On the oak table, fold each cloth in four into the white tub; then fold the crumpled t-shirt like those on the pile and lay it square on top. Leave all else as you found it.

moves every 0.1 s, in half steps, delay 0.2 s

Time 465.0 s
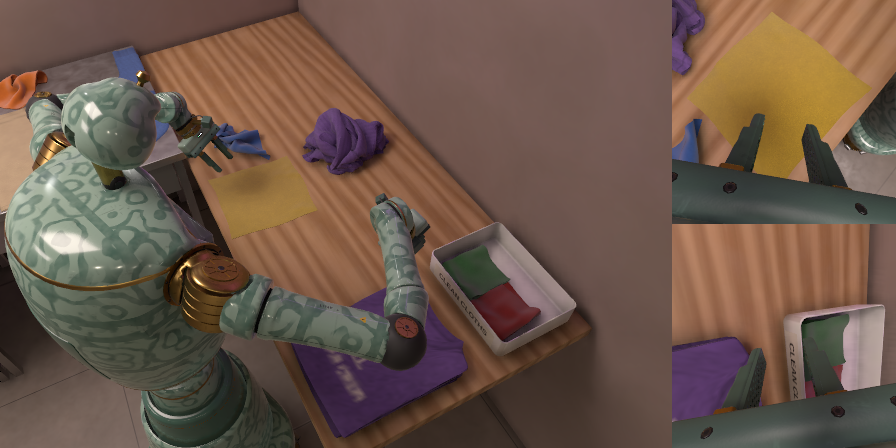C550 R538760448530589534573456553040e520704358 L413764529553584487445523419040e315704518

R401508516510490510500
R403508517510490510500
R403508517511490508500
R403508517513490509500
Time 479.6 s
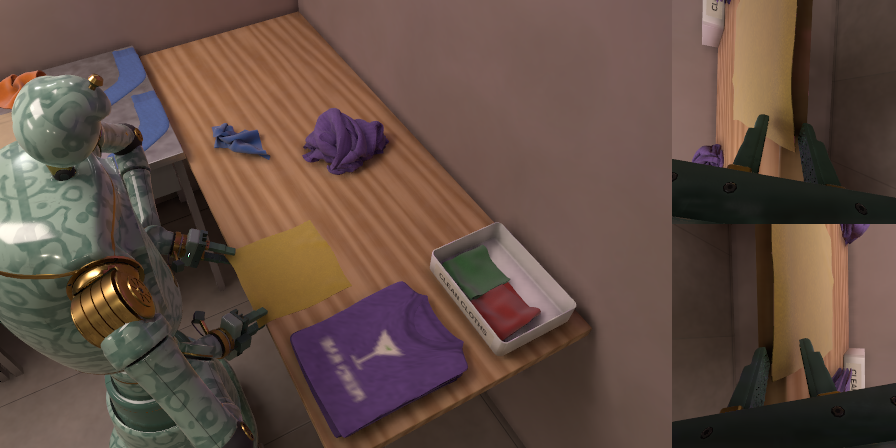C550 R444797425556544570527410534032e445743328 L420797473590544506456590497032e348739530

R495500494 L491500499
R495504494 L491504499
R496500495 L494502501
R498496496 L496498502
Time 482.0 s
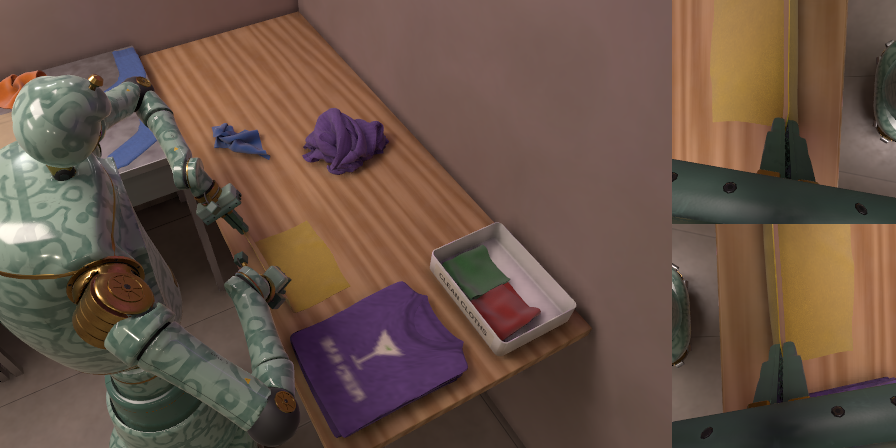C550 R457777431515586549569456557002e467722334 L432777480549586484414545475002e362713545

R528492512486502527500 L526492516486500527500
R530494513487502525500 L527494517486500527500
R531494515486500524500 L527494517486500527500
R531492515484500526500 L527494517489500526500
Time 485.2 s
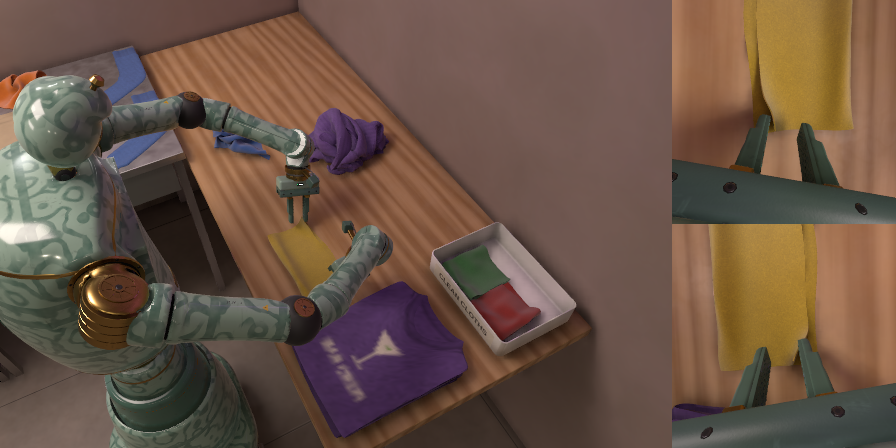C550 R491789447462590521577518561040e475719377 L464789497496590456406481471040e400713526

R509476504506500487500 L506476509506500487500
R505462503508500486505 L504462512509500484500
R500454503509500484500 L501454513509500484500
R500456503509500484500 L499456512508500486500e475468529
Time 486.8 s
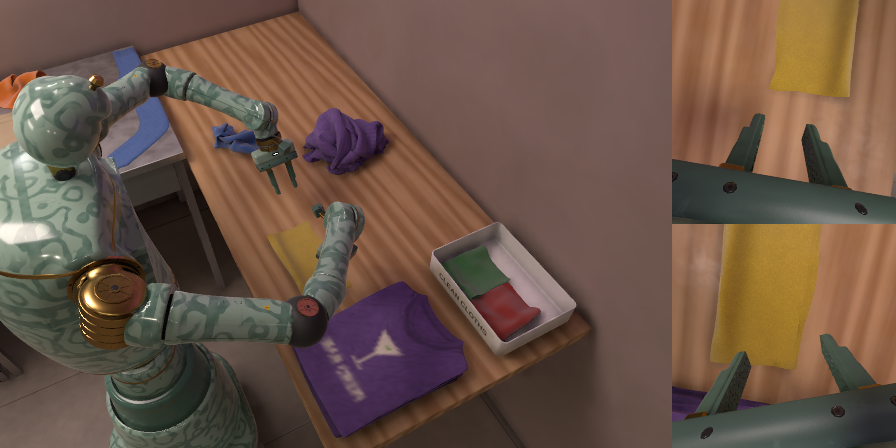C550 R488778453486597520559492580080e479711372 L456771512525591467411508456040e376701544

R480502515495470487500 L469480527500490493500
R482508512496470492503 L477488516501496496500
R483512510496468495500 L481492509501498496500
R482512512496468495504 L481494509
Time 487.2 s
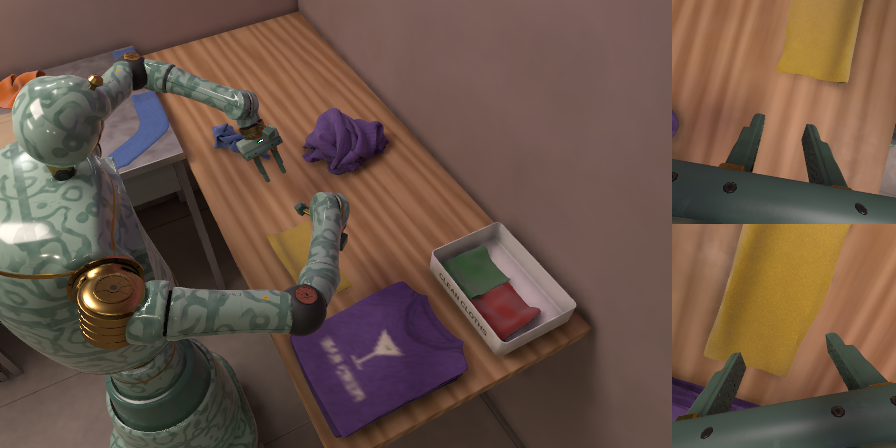C550 R484778457492599514540490591087e478710377 L449766518534589469415514448040e363698549

R481512513495466494500 L480494511500498497500
R482510512495466494503 L480494511501498496500
R484510513496468495500 L481494509501498496500
R482510512496468495504 L480494508
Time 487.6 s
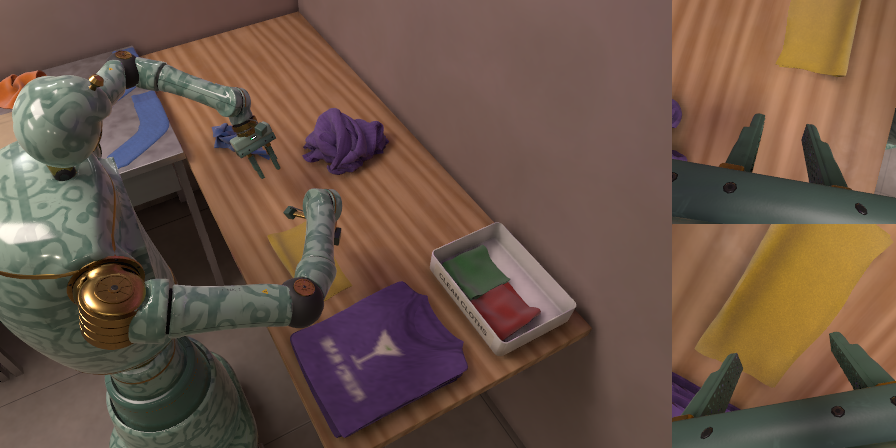C550 R480781459493599509516492598094e477712382 L445764521536588469417516447040e357697549

R482512512496468495500 L480494508500498497500
R484510513496468495503e493500524 L480494511501498496500
R484510513496468495500e491498523 L481494509501498496500e474488502
R482510512496468495504 L481492509501498496500
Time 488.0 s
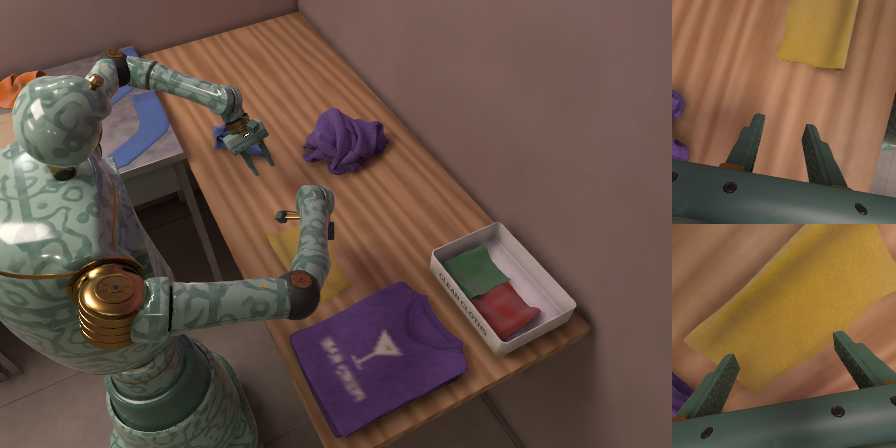C550 R477783462495600505492494600101e475713387 L441763523539587470418518446040e352697550

R482510512496468495500 L481492509
R484512513496466495503 L479494509502498497500
R484512513496466495500 L480494511501498496500
R485512511496470495500 L481494509
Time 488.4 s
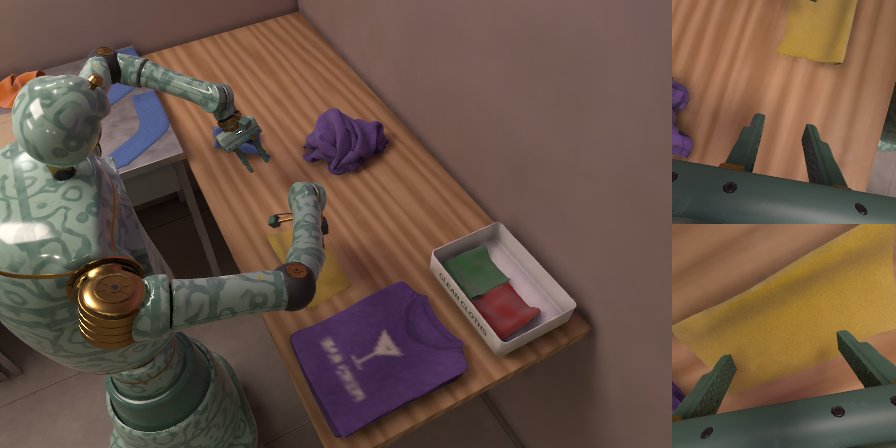C550 R474785464497600502472497596105e473714392 L438762525542586471419521445040e346695550

R490514508498482496500 L488496504
R496518502
R500522500
R500522500500500500500
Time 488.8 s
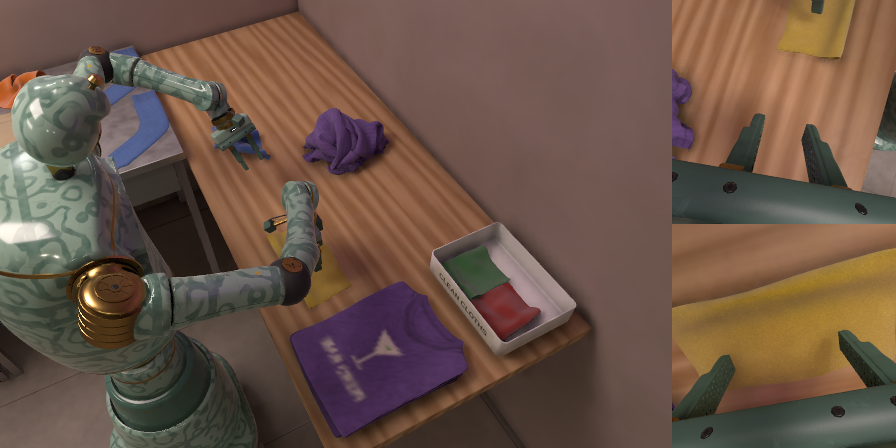C550 R471789466500600499452501588108e470716396 L435761526544585471420523445040e341694550

R498520499
R498520499
R501522498 L500498500
R500520500
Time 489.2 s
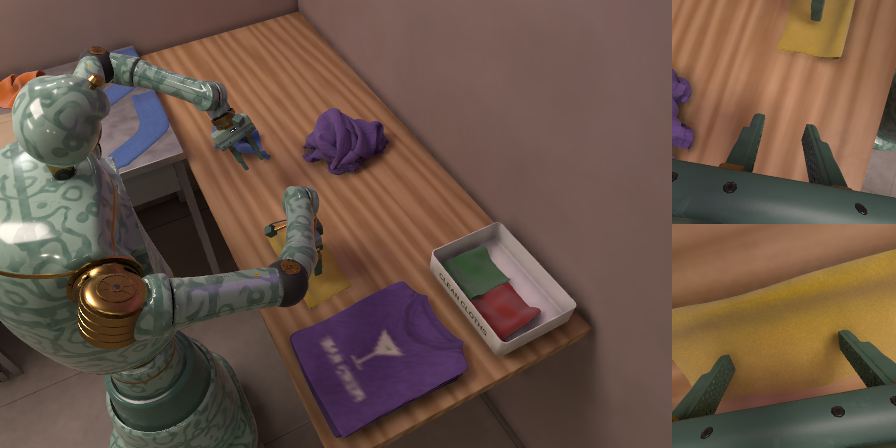C550 R471793466500600499452501588108e469718397 L435761526544585471420522445040e341694550

R500512500 L500498500501500498500
hold
hold
hold
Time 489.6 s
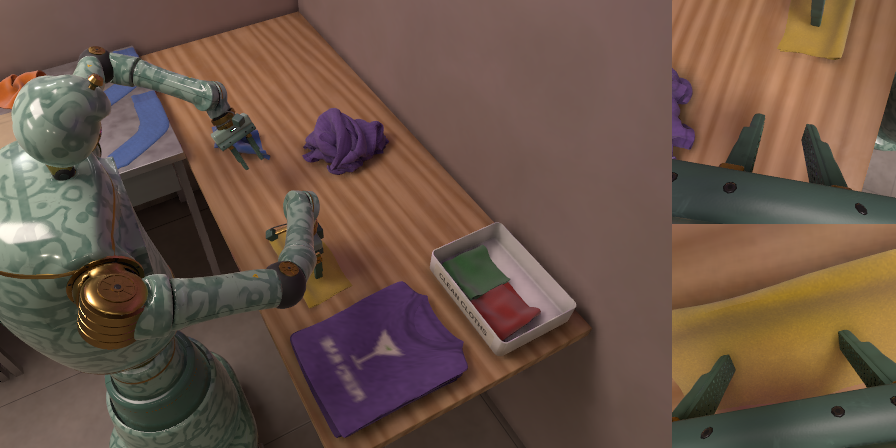C550 R471796467500600499452501588108e468720398 L435761527544585472420523445040e341694550

R495502497498508499500
R492502494498518499500
R490502493500522500500
R491502491500522500500
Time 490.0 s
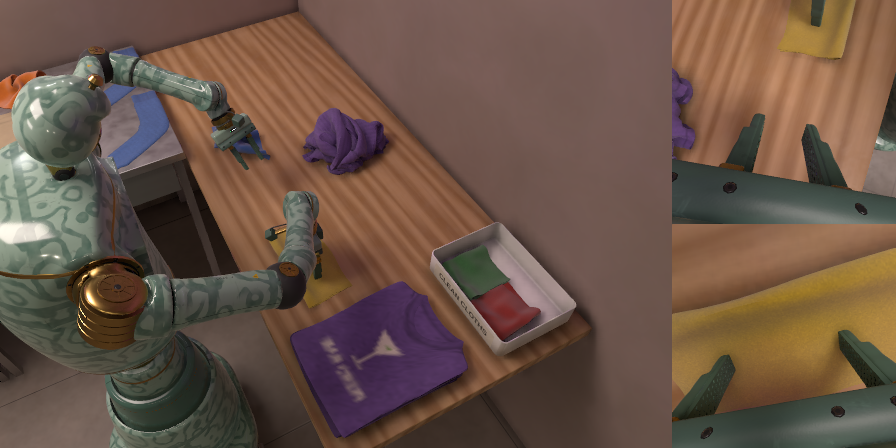C550 R470796466500600500456501590108e468720397 L435761527544585472420523445040e341694550

R491502491498522499500
R490502490498524499500
R490502490498524499500
R491502491500522500500
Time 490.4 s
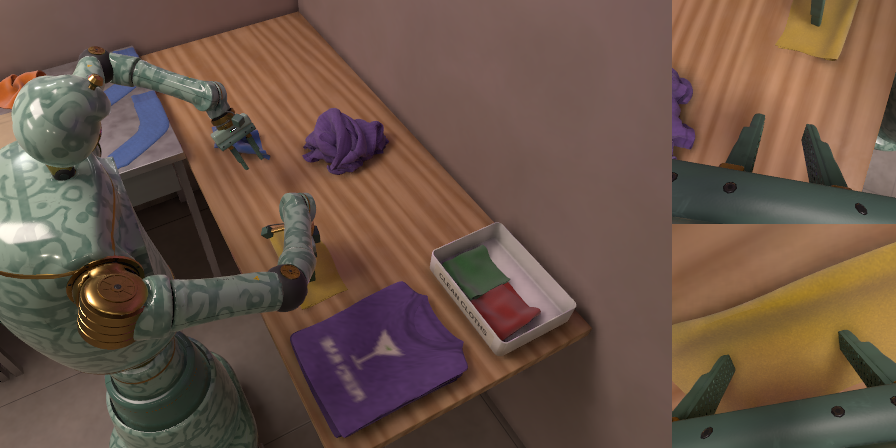C550 R469796465500600500468500595108e468720396 L435761527544585472420523445040e341694550

R492502490500522500500
R491502489500522500500
R491502489497524500500
R491502489499522502500
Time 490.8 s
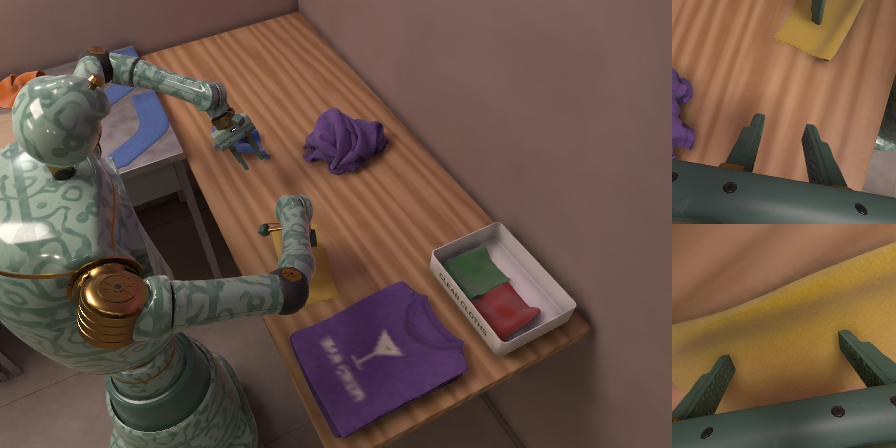C550 R467796464500600500484500599108e469720394 L435761527544585472420523445040e341694550

R492502490500522500500
R494502488500522500500
R491502489500524500500
R491502489500524500500
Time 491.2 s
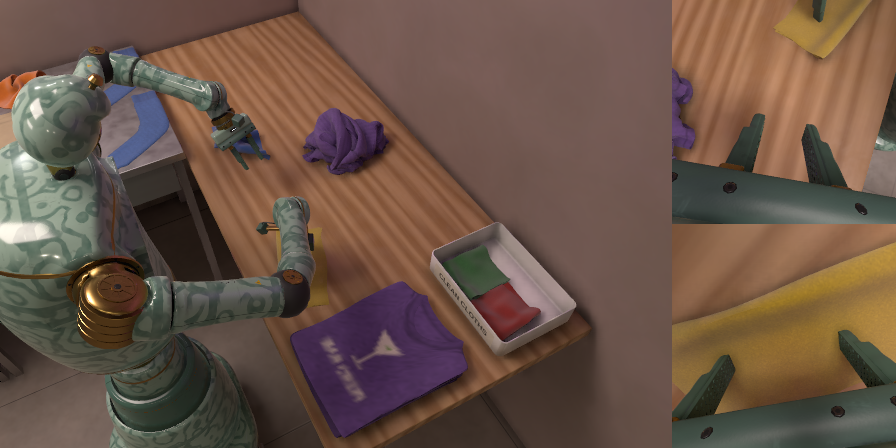C550 R465796462500600500502500600108e470720393 L435761527544585472420523445040e341694550

R492502487500522500500
R492502487500522500500
R492502487500522500500
R492502487500524500500
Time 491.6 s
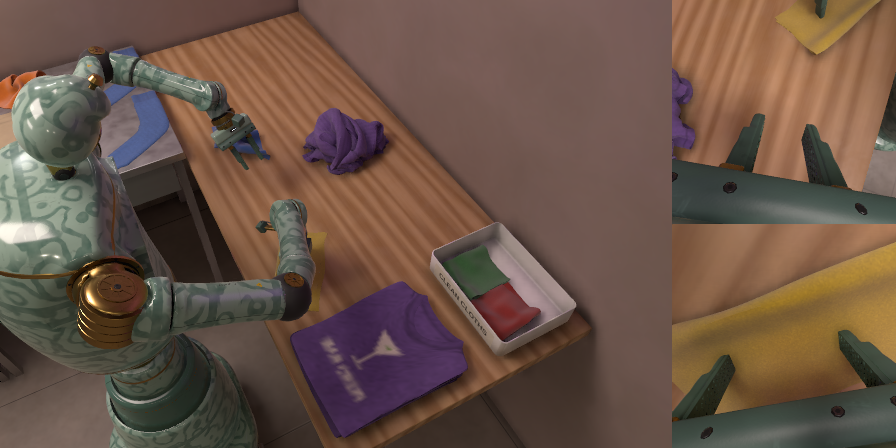C550 R463796460500600500518500598108e471720391 L435761527544585472420523445040e341694550

R493502485500524500500e506494492
R493502485500522500500
R492502487500522500500
R492502487502522501500
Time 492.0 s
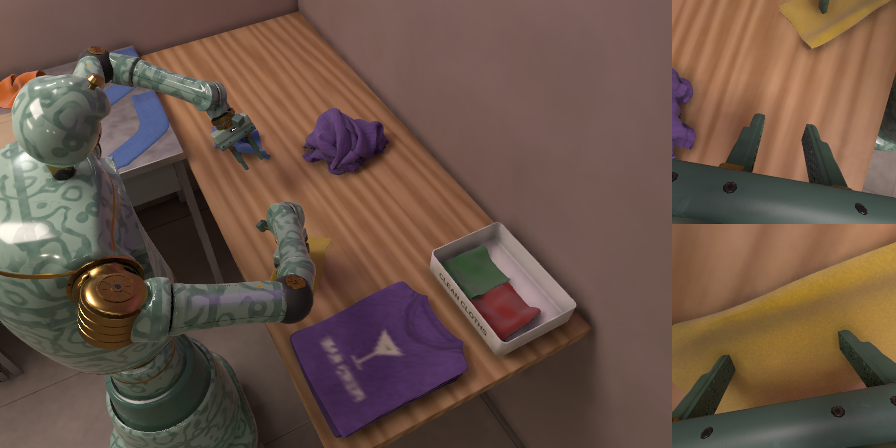C550 R462796457500600499534501594108e471720389 L435761527544585472420523445040e341694550

R493502485502524501500
R494502484500524500500
R494502484500522500500
R493502485500522500500
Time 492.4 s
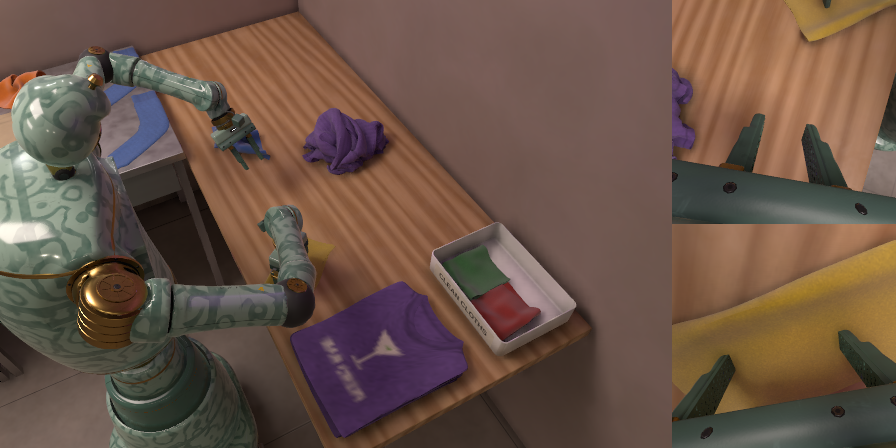C550 R461796455500600500549501587108e472719387 L435761527544585472420523445040e341694550

R493502485500522500500
R494502484500524500500
R494502484500524500500
R493502485500522500500
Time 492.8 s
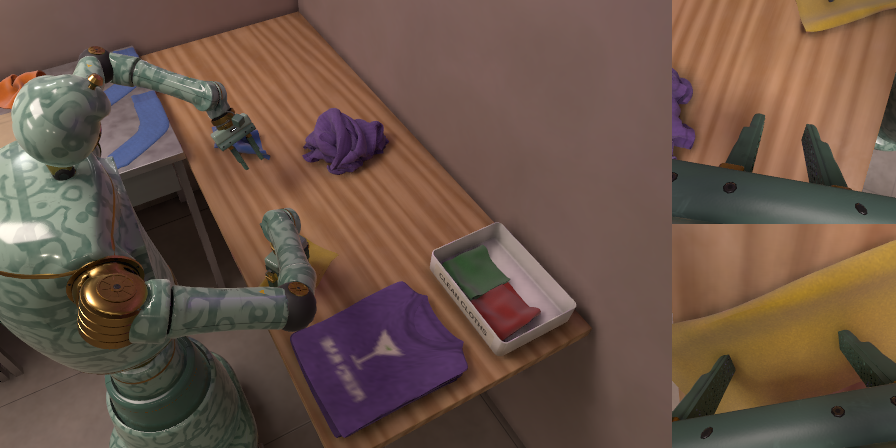C550 R459796452500600499562501579108e473719385 L435761527544585472420523445040e341694550

R495502489
hold
R500502497500502500500
hold
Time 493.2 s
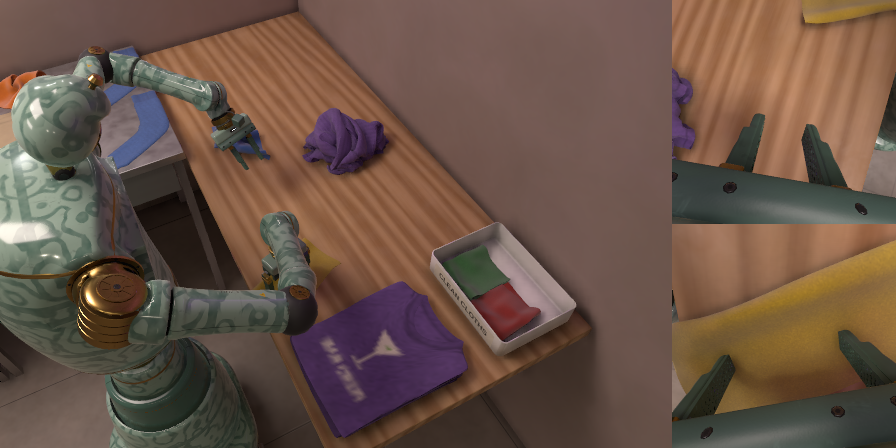C550 R459796450500600499571501571108e474719383 L435761527544585472420523445040e341694550

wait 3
R498486496502500497495
R498468496503500495490
R498456499505500493497
R497458498505500493495
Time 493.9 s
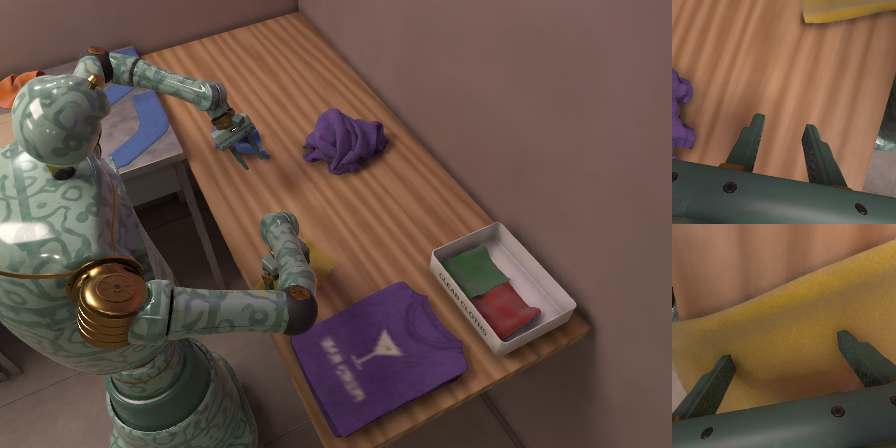C550 R459795449500600500571500570103e474719382 L435761527544585472420523445040e341694550

R491472484511498488500
R485484472520494482490
R481490465525494478500
R481490465528494478493
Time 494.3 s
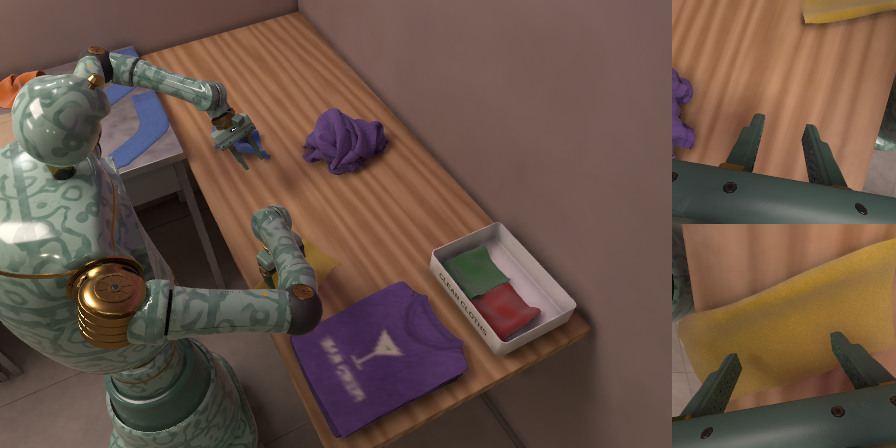C550 R458788448506600505570492571093e477714379 L435761527544585472420523445040e341694550

R480490466527492480500
R480490466527492480492
R478490465525492478500
R478488465525494478492
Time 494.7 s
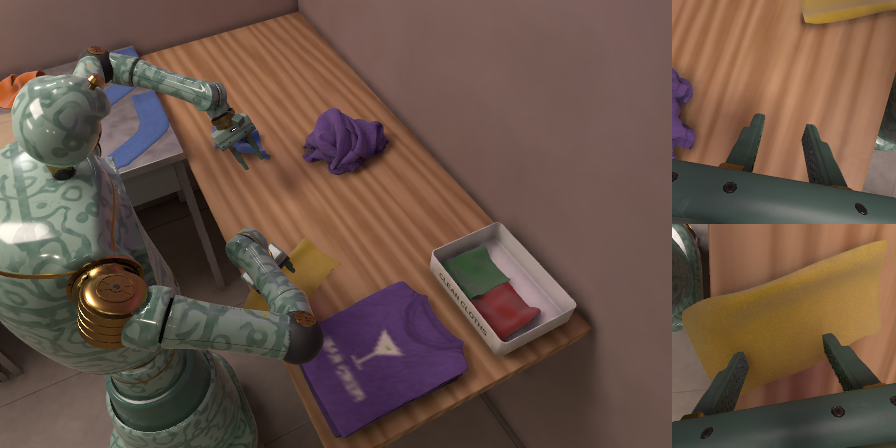C550 R454785441521595525564468570078e477717365 L435761527544585472420523445040e341694550

R479488463525494478500
R479490463528492478500
R472500460528494478500
R462510456526496477496e463536445
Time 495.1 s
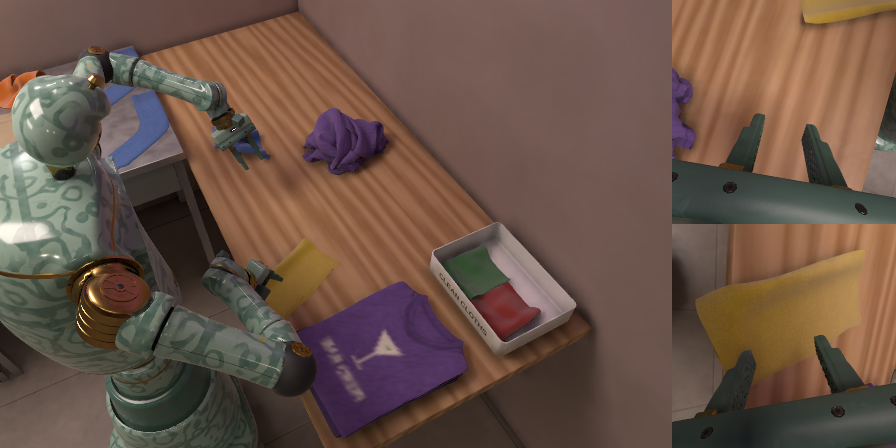C550 R449783434533584543554446565062e473722352 L435761527544585472420523445040e341694550

R458514456526498477500e460538452
R458514456527498475500e458536456
R459514454527498475500e458530459
R461516458526496477500
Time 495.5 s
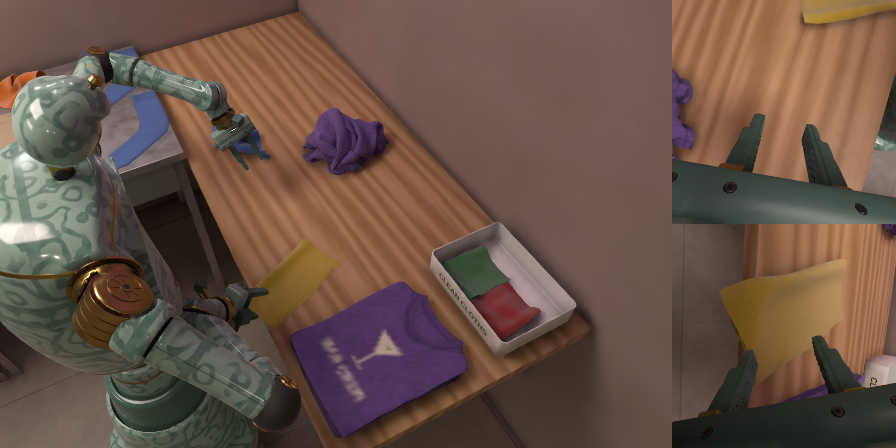C550 R444783426542570557544429555058e466729340 L435761526544585472420523445040e341694550

R474530474520496482500
R487548494512498489500
R498556503510500492500
R500552503509500494500
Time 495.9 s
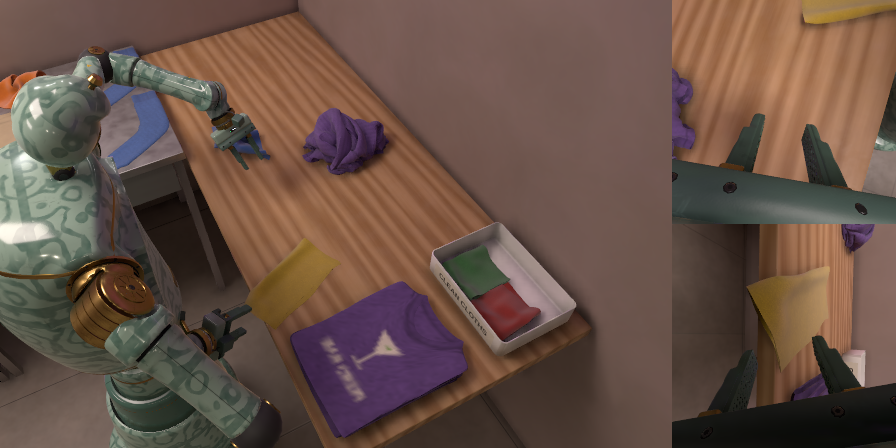C550 R435788417552549570529413540058e458735334 L435761526544585472420523445040e341694550

R500534500505500496500
hold
hold
hold
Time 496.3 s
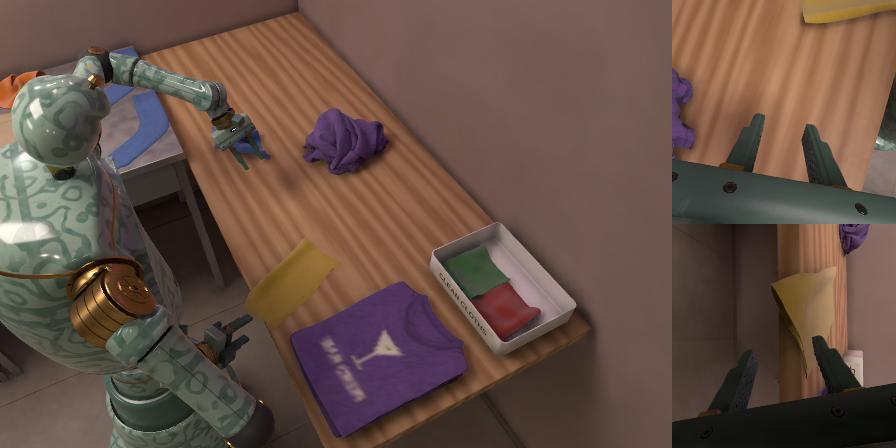C550 R435798418554542573525409534058e454740336 L435761527544585472420523445040e341694550

R505500513500500500497e509502516
R510500527
R515498535 L500500500
R513498534
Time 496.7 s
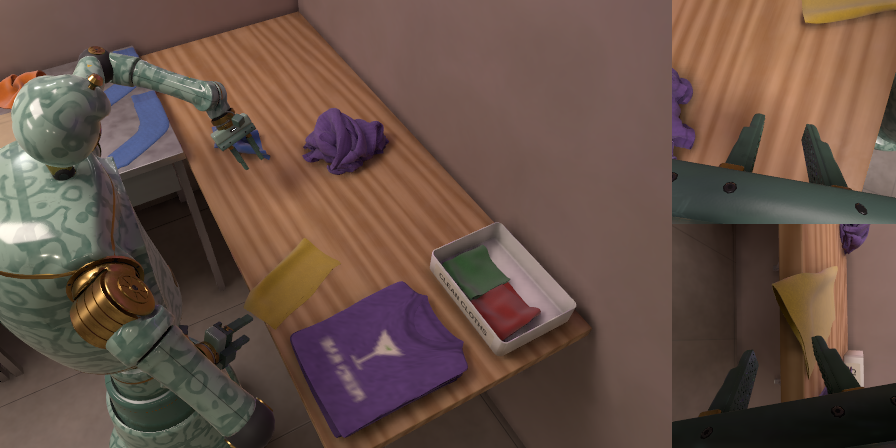C550 R435798418554542573525409534057e455740338 L435761527544585472420523445040e341694550

R513500534
R513500534500500500497
R513498534
R511498530500500500492
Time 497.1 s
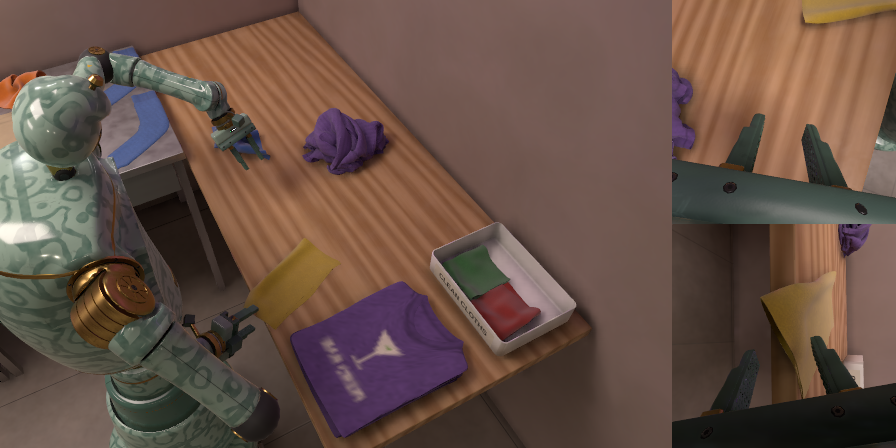C550 R438798426554542573525409534055e456741342 L435761526544585472420523445040e341694550

R506494516
R502490504500500500492
R497488498
R498488496500500500484
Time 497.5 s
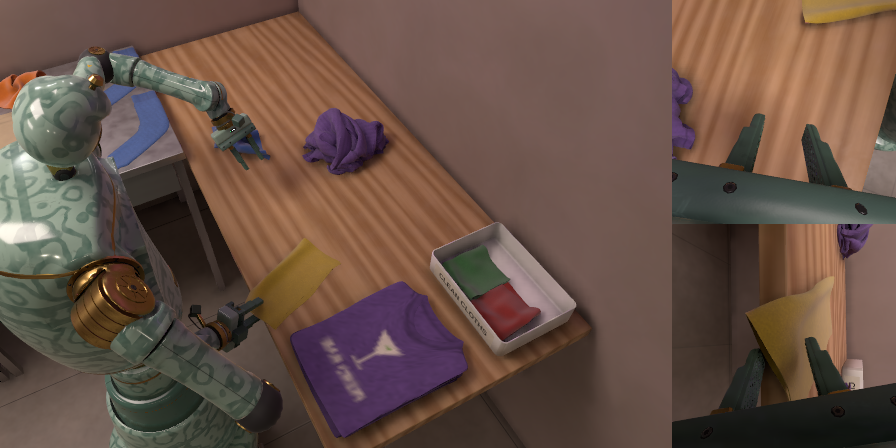C550 R440798432554542573525409534044e457742346 L435761527544585472420523445040e341694550

R495490494
R496492492500500500480e504496498
R492500490
R494504491
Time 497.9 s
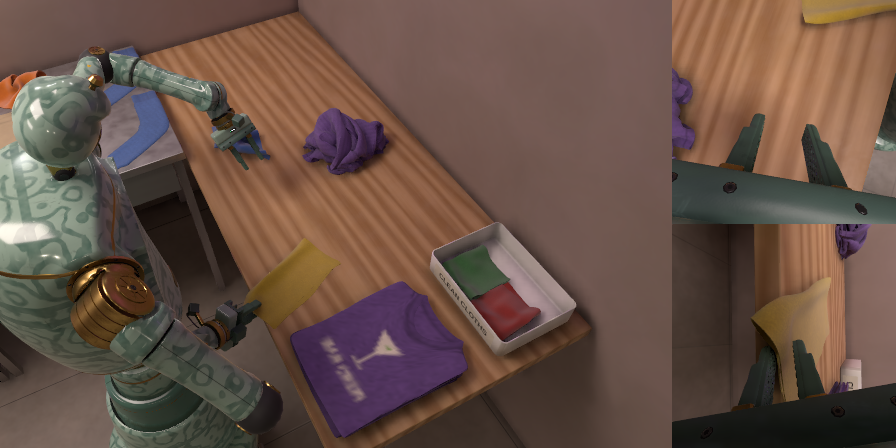C550 R440795431554542573525409534020e457741345 L435761526544585472420523445040e341694550

R496500495
R498498496
hold
hold
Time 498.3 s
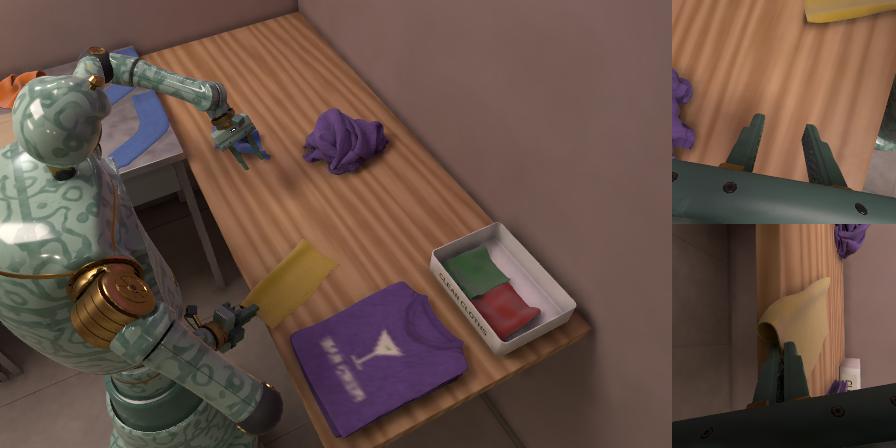C550 R439795430554542573525409534003e458741345 L435761527544585472420523445040e341694550

hold
R505486506491500506500
R509474511482500515500
R511470515477500518500
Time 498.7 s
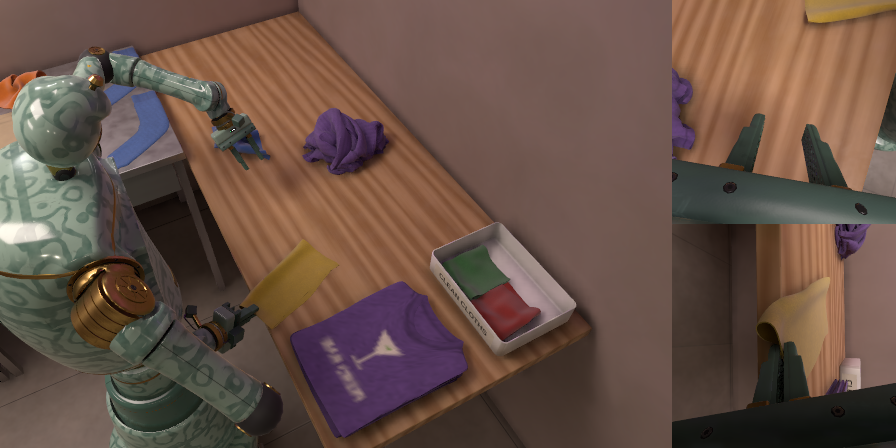C550 R439795429554543573525410535003e458741344 L435761526544585472420523445040e341694550

R511470515477500518500
R512472514477500518500e529470518
R513474516477500518500e530470523
R513474519477500518500e529472528
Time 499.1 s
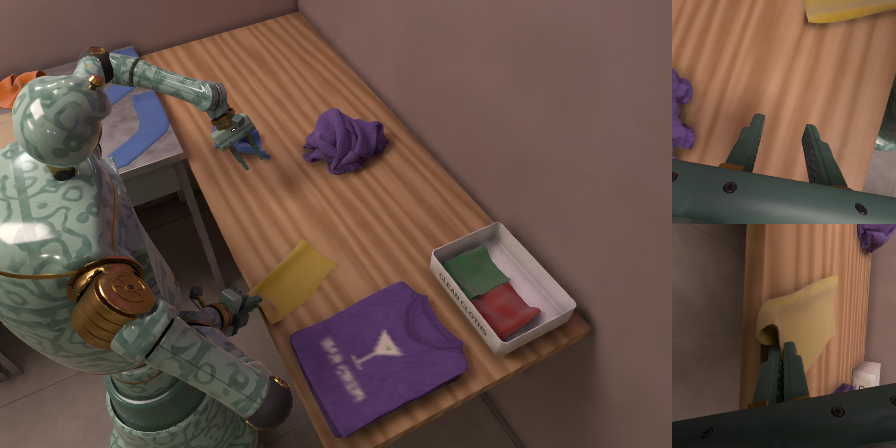C550 R441789432548558566535419547003e462736345 L435761527544585472420523445040e341694550

R513474516477500518500e528472530
R513472516477500518500
R513474516477500518500
R513478519477500518500
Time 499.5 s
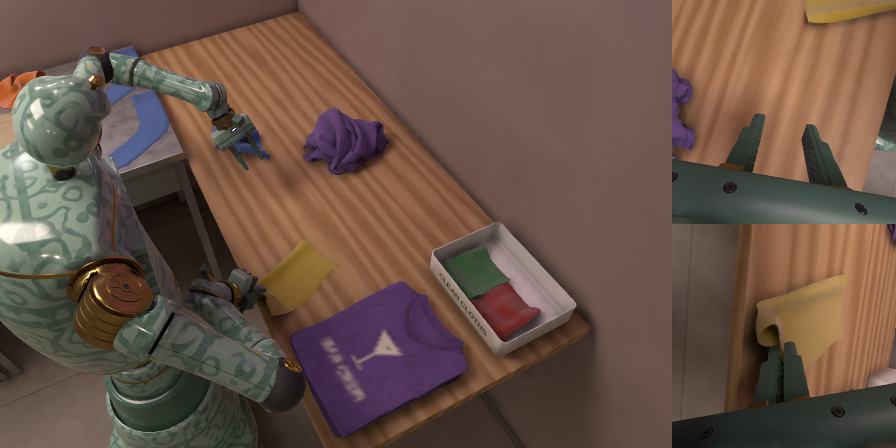C550 R444783436538575554545434560003e469730351 L435761527544585472420523445040e341694550

R515480520476500520500
R515482520473500520500
R515482520473498520500
R516480519473498520500
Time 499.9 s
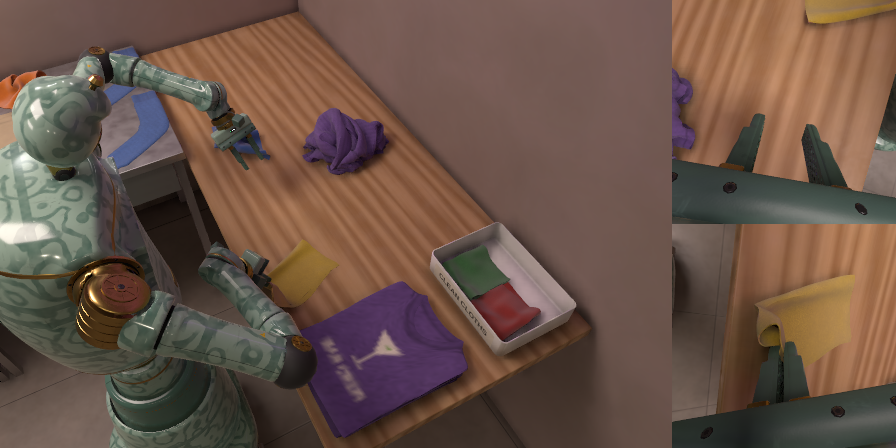C550 R447779440526588540552452570003e474723358 L435761527544585472420523445040e341694550

R516480519475500522500
R517486521476500520500
R517492524477500518500
R517494524477500518500
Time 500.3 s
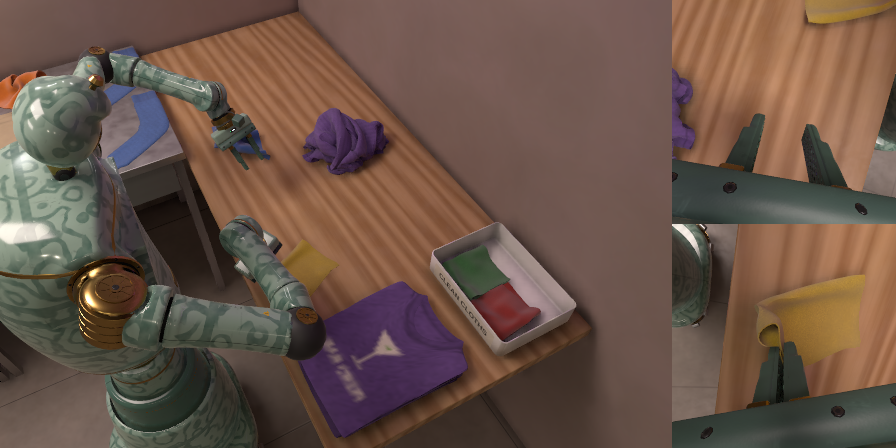C550 R451775444513597523557474578003e478714367 L435761527544585472420523445040e341694550

R518494523477500518500
R518494523479498517500
R517494524479498517500
R519498525481498513500
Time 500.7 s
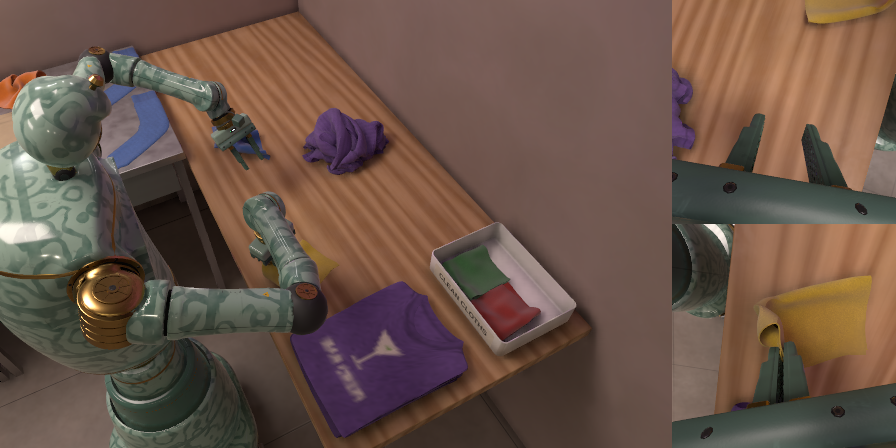C550 R455774449500600506559495581003e479709377 L435761527544585472420523445040e341694550

R519504525486500510500
R520508524490500508500
R520508524490498508500
R520508524490498508500
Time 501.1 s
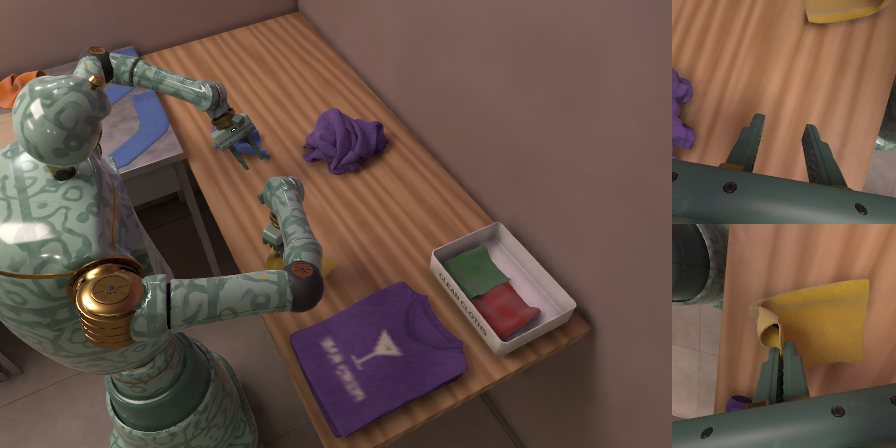C550 R459774454491599494558510581003e477707387 L435761527544585472420523445040e341694550

R519508525490500508500
R518512523492500504500
R516516519
R516516519500498500500
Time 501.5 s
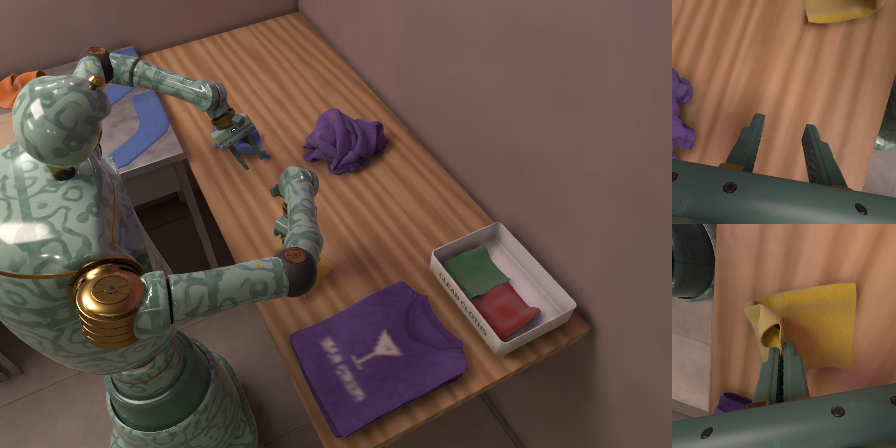C550 R463777460484598486556521580003e474707396 L435761527544585472420523445040e341694550

R516516519500498500500
R516516519
R515518518
R515520518
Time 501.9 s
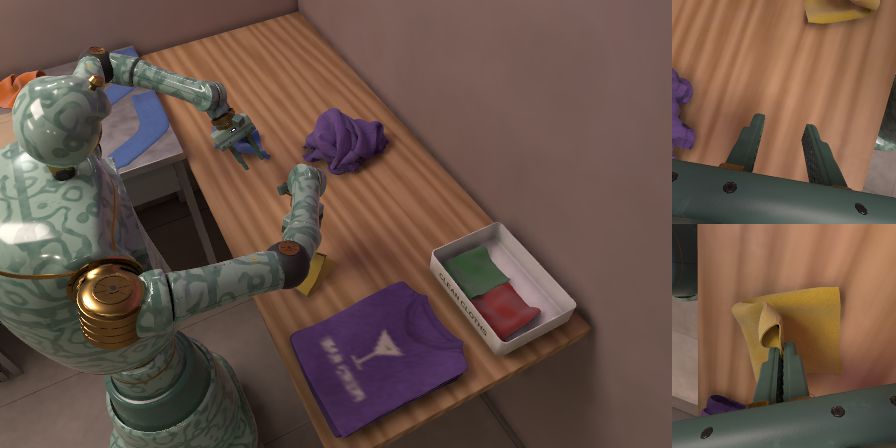C550 R467780464484597484555522581003e470710402 L435761527544585472420523445040e341694550

R516522519502498497500
R515524520
R513524516504500498500
R508514510504500498500
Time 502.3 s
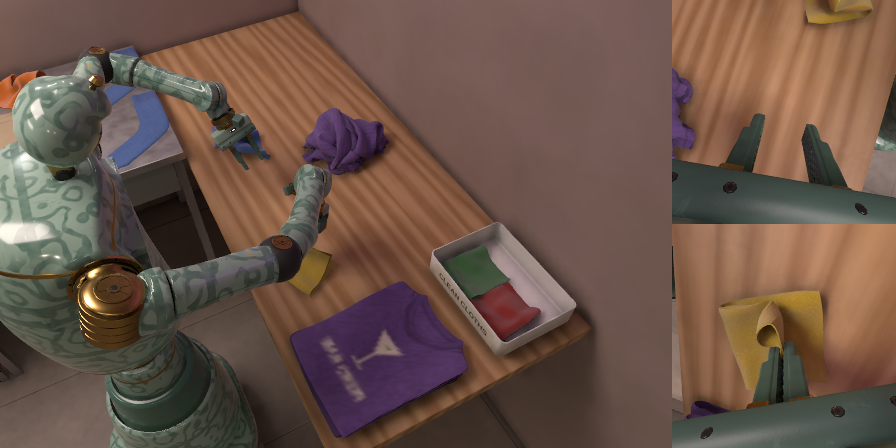C550 R470785469485598485554521581003e466712407 L435761527544585472420523445040e341694550

hold
R500500500
hold
hold
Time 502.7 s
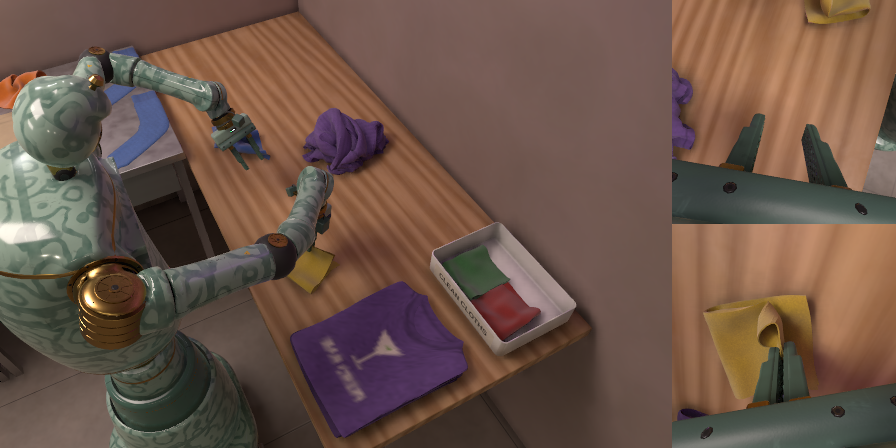C550 R472788471486598487555519582003e463714410 L435761527544585472420523445040e341694550

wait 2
R502502504504500498510
R508506510506500495519
R511504512506500495500
R511500512508500496510
R511498512509500494500
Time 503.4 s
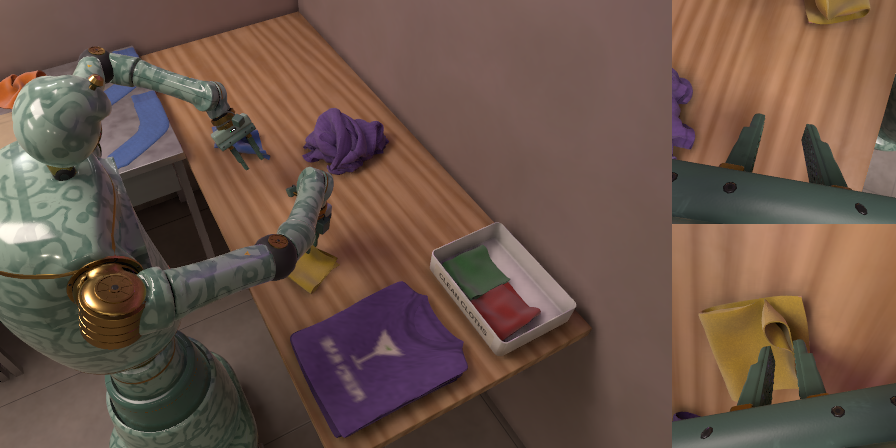C550 R473788472488599489555516582022e463714410 L435761527544585472420523445040e341694550

R511498512509500494505
R511498515509500494500
R511498515510500492505
R513496516510500492500
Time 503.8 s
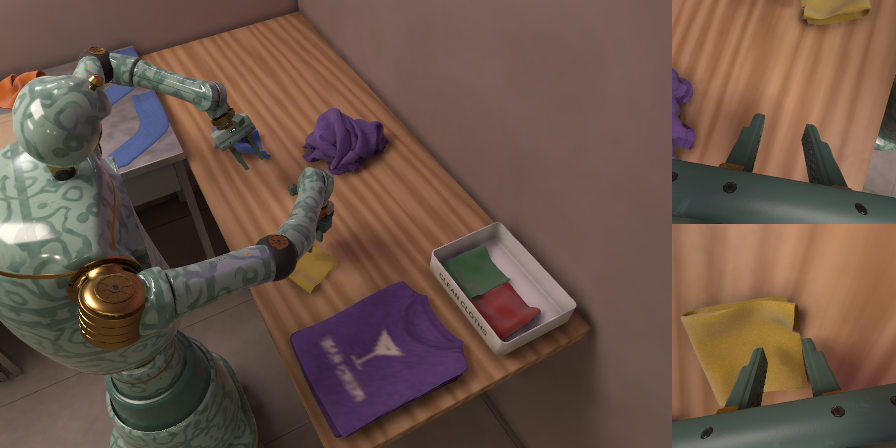C550 R475789474491599494555510583037e463714410 L435761527544585472420523445040e341694550

R512494514509500494500
R506486509506500495500
R502478501505500496503
R498474496504500498500
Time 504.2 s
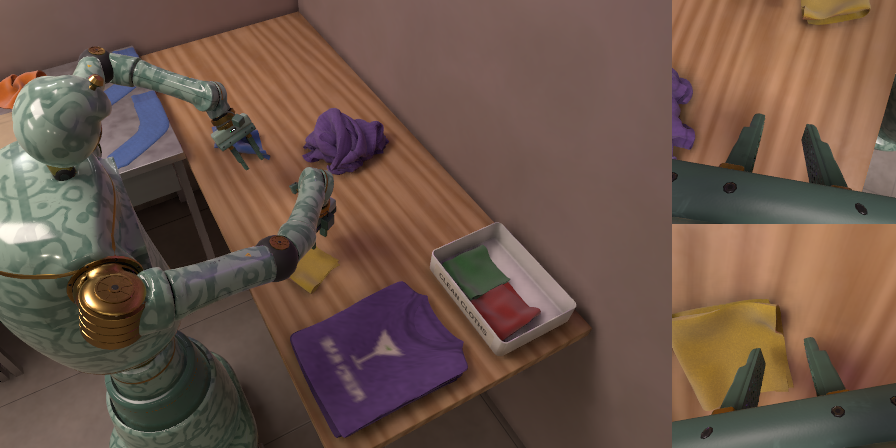C550 R478788478496600501556501583042e464714409 L435761527544585472420523445040e341694550

R498474496
R498474496501500498500
R497474498502500497500e515480489
hold
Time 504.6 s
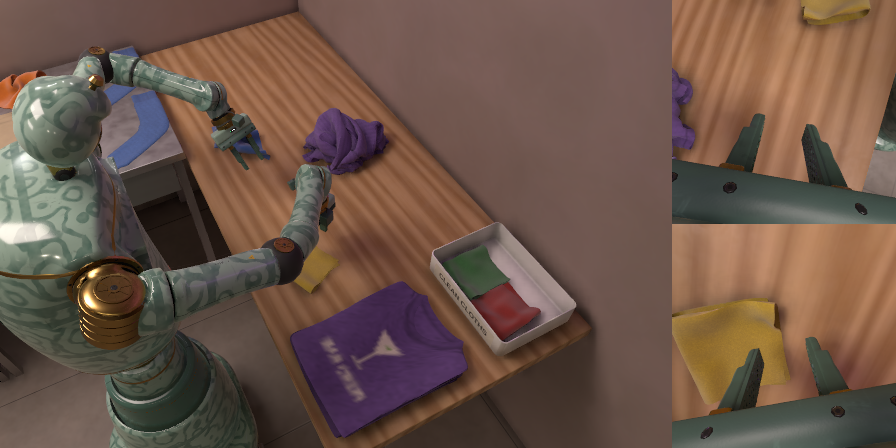C550 R478783478498600504556498583045e467712406 L435761526544585472420523445040e341694550

R500494497
hold
hold
R491508484499502502503
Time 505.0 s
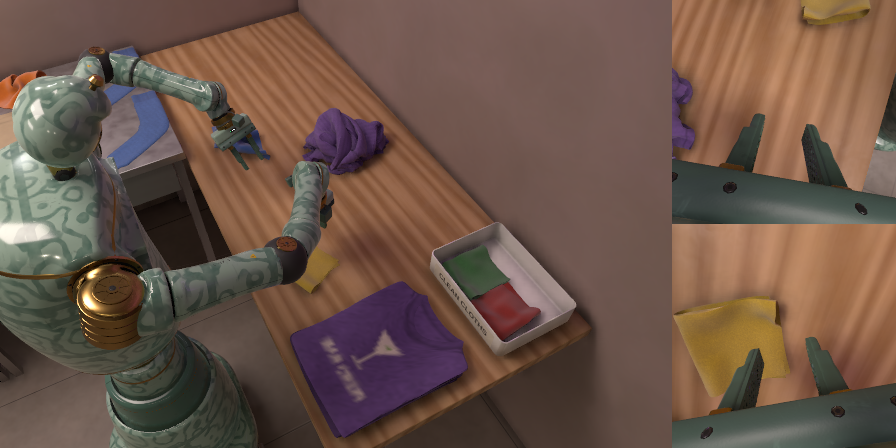C550 R477780477499600505556496583045e469709404 L435761527544585472420523445040e341694550

R483518469497504500504
R479524461496506499500
R479524461493506500500
R480524462493506500500
